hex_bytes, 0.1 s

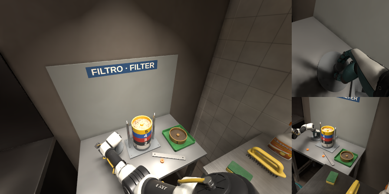R -244 759 522, 0 100 0, -40 0 91, 39, tips 15 19 124, 24 73 125, 6 74 125, -10 40 66, -21 39 60. Base. Camera 790, 0 52 85, 100 0 0

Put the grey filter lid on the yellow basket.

80280080B800800800DD680080F801800800800800800800800800800800800800800800800
